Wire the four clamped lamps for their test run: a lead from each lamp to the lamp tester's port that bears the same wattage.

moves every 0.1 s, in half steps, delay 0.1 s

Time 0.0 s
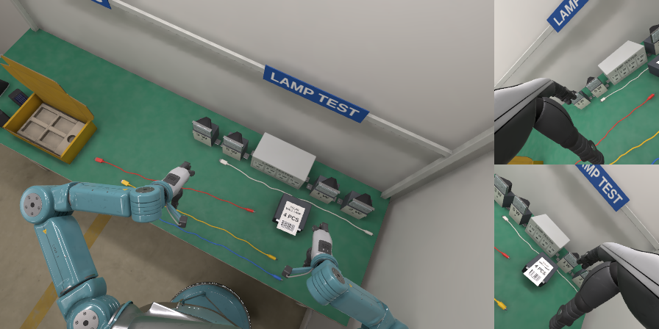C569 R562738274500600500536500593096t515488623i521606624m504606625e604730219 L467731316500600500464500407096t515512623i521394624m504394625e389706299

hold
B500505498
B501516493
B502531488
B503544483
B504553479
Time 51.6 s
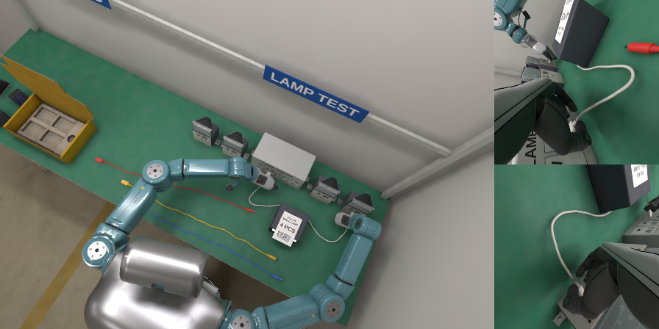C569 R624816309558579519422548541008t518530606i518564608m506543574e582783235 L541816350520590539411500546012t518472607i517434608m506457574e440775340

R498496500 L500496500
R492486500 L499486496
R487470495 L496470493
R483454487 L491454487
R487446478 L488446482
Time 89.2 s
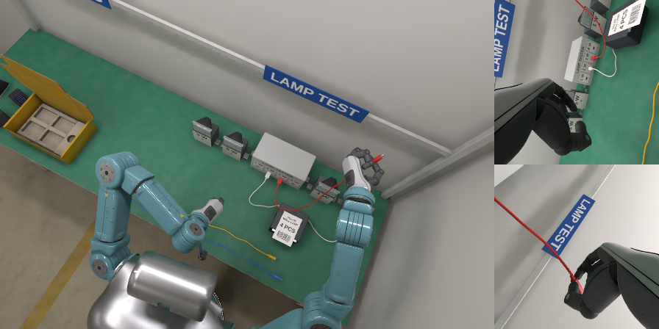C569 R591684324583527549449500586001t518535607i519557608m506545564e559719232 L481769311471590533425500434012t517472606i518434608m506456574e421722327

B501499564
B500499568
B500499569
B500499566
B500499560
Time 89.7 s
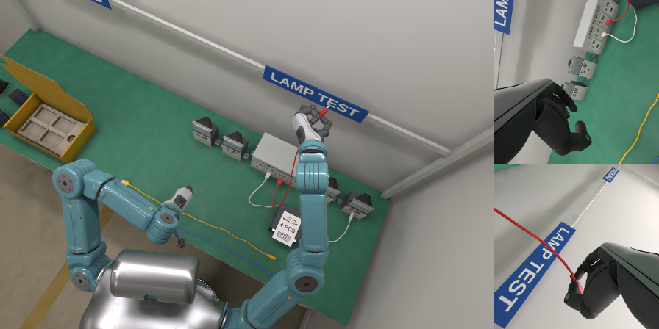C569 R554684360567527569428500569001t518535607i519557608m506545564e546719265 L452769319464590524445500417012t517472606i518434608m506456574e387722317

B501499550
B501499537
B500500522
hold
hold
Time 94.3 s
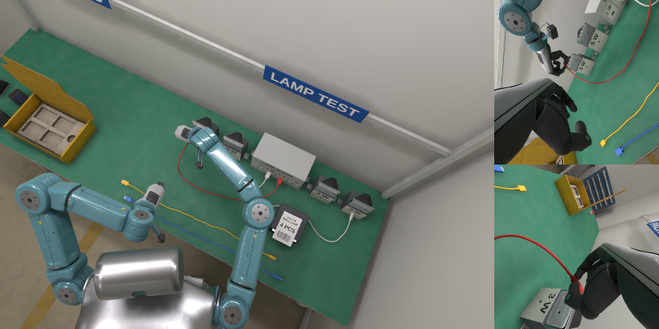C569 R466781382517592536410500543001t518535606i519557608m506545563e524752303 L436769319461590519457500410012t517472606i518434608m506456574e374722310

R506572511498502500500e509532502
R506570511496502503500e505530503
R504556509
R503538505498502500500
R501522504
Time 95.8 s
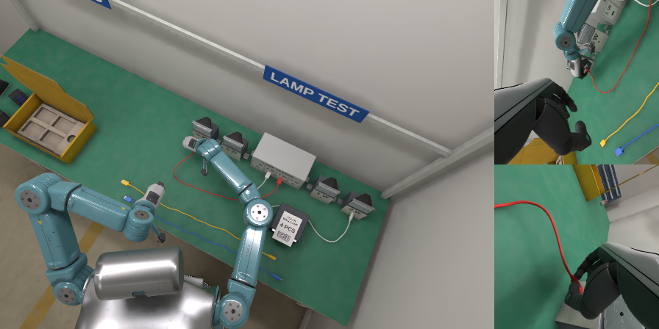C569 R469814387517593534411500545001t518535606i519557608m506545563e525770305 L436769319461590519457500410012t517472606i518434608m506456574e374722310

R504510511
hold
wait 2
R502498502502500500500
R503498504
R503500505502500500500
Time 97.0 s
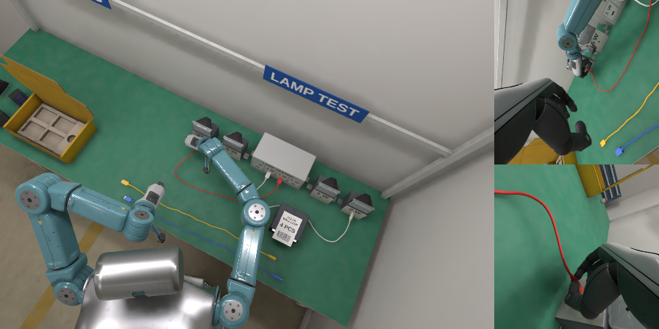C569 R470815390517592535410500545001t518535606i519557608m506545563e524771305 L436769319461590519457500410012t517472606i518434608m506456574e374722310

R505500505
R505500505t501505498i501495497
R505500505i501494497
Rt500506497i501493496m500500499
Rt500507497i501492496
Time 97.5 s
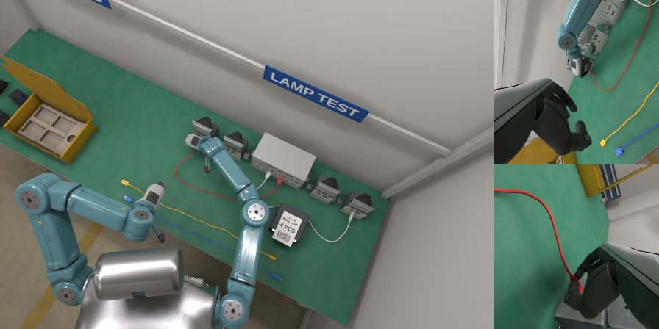C569 R471815391517592535410500544001t519535606i519557608m506545563e523771305 L436769319461590519457500410012t517472606i518434608m506456574e374722310

Rt500508496
Rt500509496i502491495
hold
hold
hold
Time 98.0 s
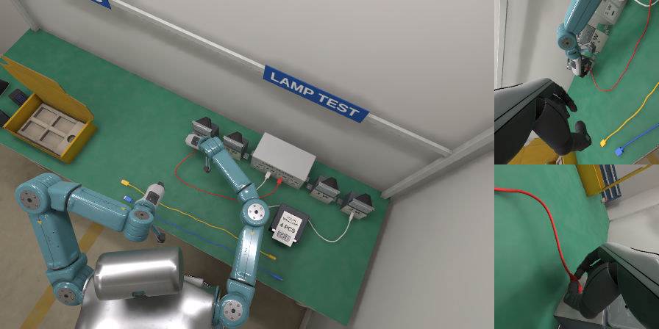C569 R471815391517592535410500544001t519535606i520557608m506545563e523771305 L436769319461590519457500410012t517472606i518434608m506456574e374722310

hold
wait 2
Rt500513493i501487492m500500501
R503500504t501517491i502485490
R505498505t501517490i502484489
R507498507
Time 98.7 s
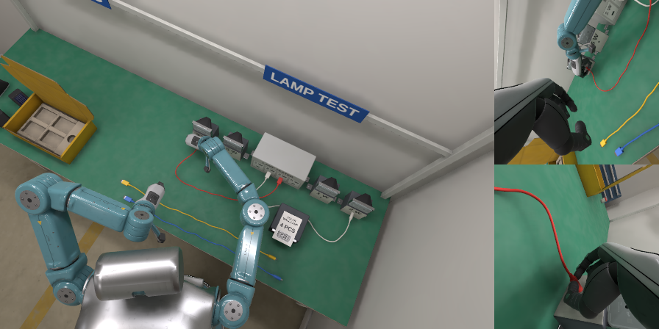C569 R471815391517592535410500544001t519535607i519557608m506545563e523771305 L436769319461590519457500410012t517472606i518434608m506456574e374722310

Rm500500499
R510500508
R510500508
R510500510
hold
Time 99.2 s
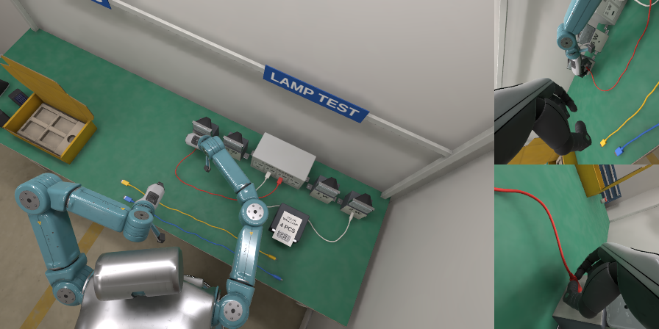C569 R471815392517592535410500544001t521535607i519557608m506545563e522771305 L435769319461590519457500410012t517472606i518434608m506456574e374722310

hold
hold
hold
hold
R509500502
R508500500
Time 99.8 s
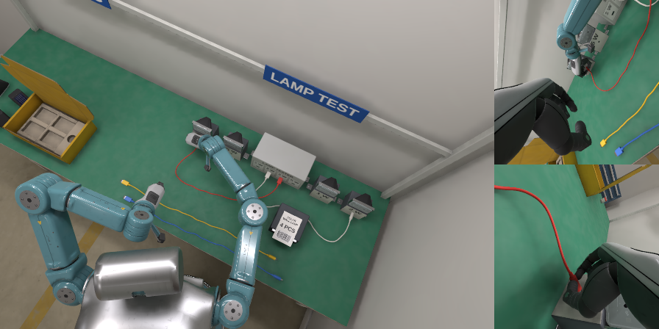C569 R471815392517592535410500544001t521535607i519557608m506545563e522771305 L436769319461590519457500410012t517472606i518434608m506456574e374722310

R510502500
R511500504t498517489
R509500506
R510500508
R512500508
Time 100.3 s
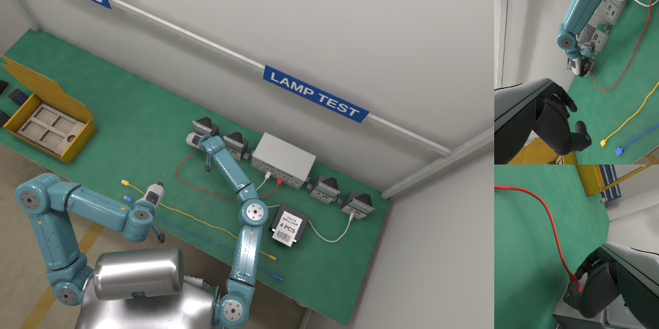C569 R472815392517592535410500544001t520535607i519557608m506545563e522771305 L436769319461590519457500410012t517472606i518434608m506456574e374722310

R512500510
R514500509
R514500509
hold
hold
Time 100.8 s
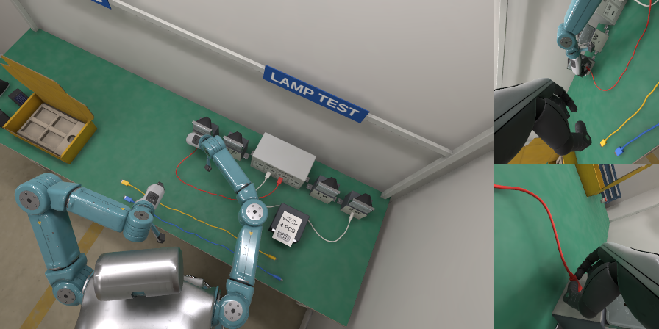C569 R472815392517592535410500544001t520535607i519557608m506545563e522771305 L435769319461590519457500410012t517472606i518434608m506456574e374722310

R507500505t499509495i502491495
R500500502500500500500t499500500i500499500
R500500500t500499500i500501500e502492500
Rt500498500i499502500
R499502496502500500500t500497501i499503500
R496502491502502500500t500497500
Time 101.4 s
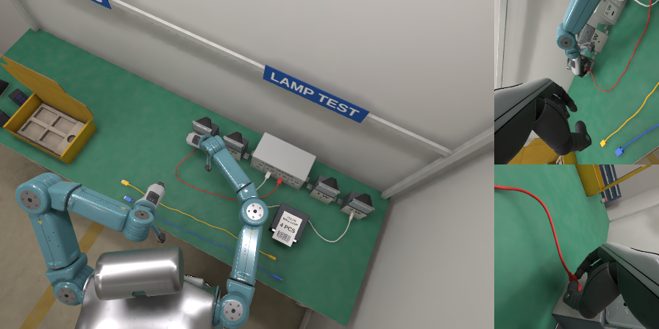C569 R472815392517592535410500544003t520534607i519559608m506545563e523770305 L436769319461590519457500410012t517472606i518434608m506456574e374722310

R492502483504504497500t500498500
R489502478505504495500t499500499i500502499m500499505
R490504482505502497500t498501500m500499506
R496502489m500500506
Rm500500506
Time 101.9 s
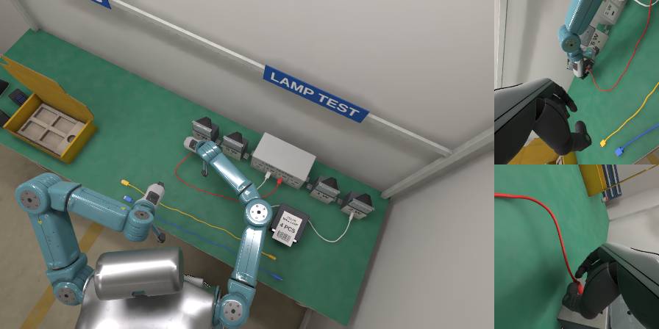C569 R470816388520590538411500546006t519532606i518561608m506544566e526769304 L436769319461590519457500410012t517472606i518434608m506456574e374722310

R498500498500500500500t499500500m500500505
Rm500499504
Rm500500502
Rm500500502
Rt500505500i500495500m500500501
R502500500
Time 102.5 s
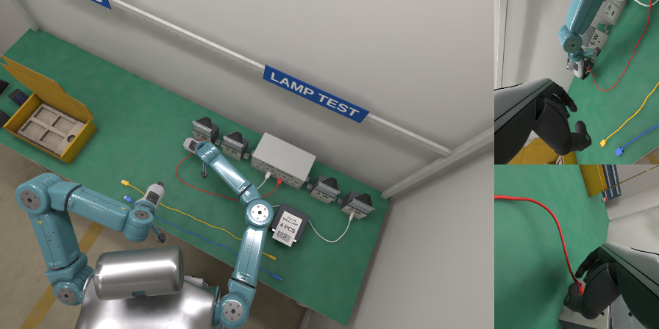C569 R470816387520590539411500546005t518533607i518562608m506544574e527769304 L436769319461590519457500410012t517472606i518434608m506456574e374722310

Rt500504500i500495500
Ri501495500
Ri501495500
Rt500501500i501495500
Rt500498500i500499500
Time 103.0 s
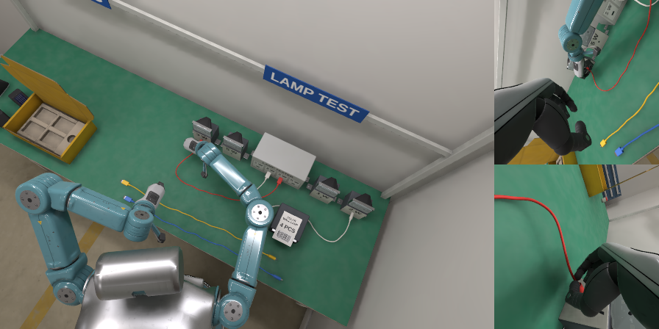C569 R470816387520590539411500546000t518537607i519555608m506543574e527769304 L436769319461590519457500410012t517472606i518434608m506456574e374722310

Rt500504497i500495497m500500499
Rt501508495i502491495m500500497
Rt501511494i502489494
Ri501490494m500500497
Rt500509496i499492495m500500497
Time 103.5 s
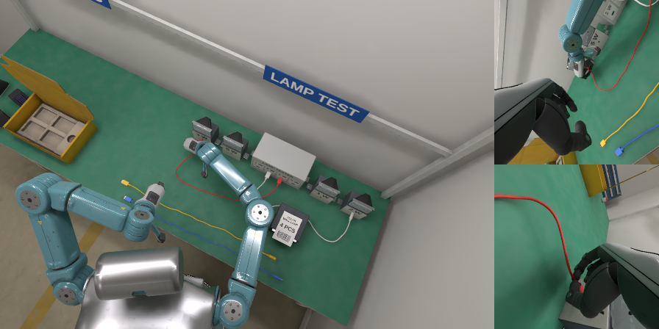C569 R470816387520590539411500546000t518538606i522552608m506544572e527769304 L436769319461590519457500410012t517472606i518434608m506456574e374722310

R500500502t500506497i499494497m500500497
R501500506m500500497
R504500507m500500497
R508500511t501508496i502493496m500500497
R511500512t501510495i502491494m500500497
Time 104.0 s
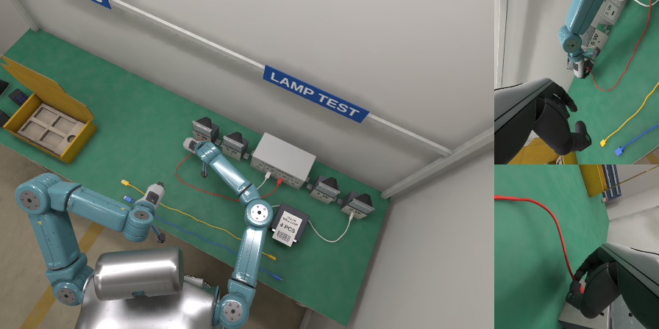C569 R469816388520590538411500546000t518537606i519552608m506544567e527769304 L436769319461590519457500410012t517472606i518434608m506456574e374722310

R513500514t501511495i501490494m500500497
R515500513t501512494i500489493m500501498
R518500517t501514493i501488492
R520500518i501487492m500501499
R520502520t501514493
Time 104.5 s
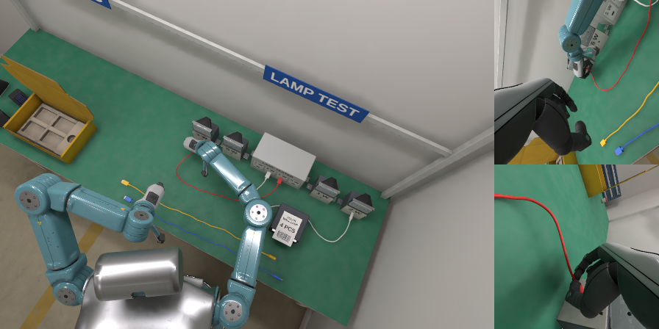C569 R470816388519590538411500545000t518538605i520552607m506544563e526770304 L435769319461590519457500410012t517472606i518434608m506456574e374722310

hold
R517502515
hold
R517498515
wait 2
Rt502517491i503485490
R518498517t503522487i504481486
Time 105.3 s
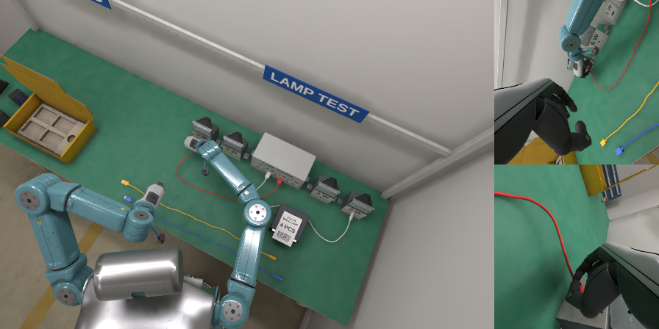C569 R470816389519590538411500545000t518538605i520552607m506545563e525770305 L435769319461590519457500410012t517472606i518434608m506456574e374722310

R520498516t503522486i504480485
R520498518
Rt503522486
R522498518
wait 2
R515498513t502519489i504483488
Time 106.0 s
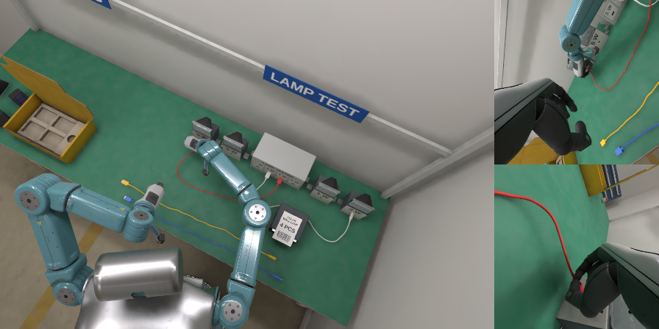C569 R470816389519590538411500545000t519538605i520552607m506545563e525770305 L435769319461590519457500410012t517472606i518434608m506456574e374722310

R510498510t501515492i502486491
R505498503t501511495i502489494
R500500498t500509496i501491495
R499500496t500508497i501492496
R499500496t500507497i500493496
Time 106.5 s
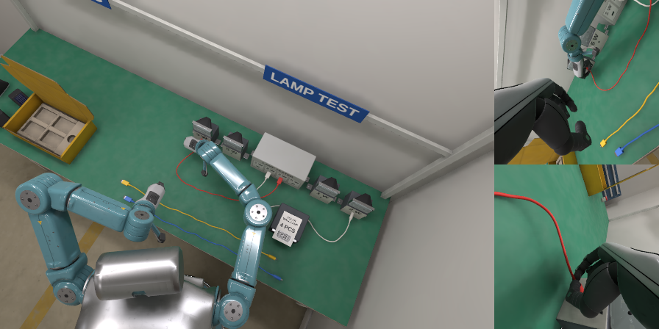C569 R470816389520590539411500546000t518538606i521552607m506545563e526770305 L436769319461590519457500410012t517472606i518434608m506456574e374722310

Rt500505498i498495497
Rt500503499i499497498
Rt501502499i501497499m500500502
Rm500499503
Ri500497498m500499504
hold
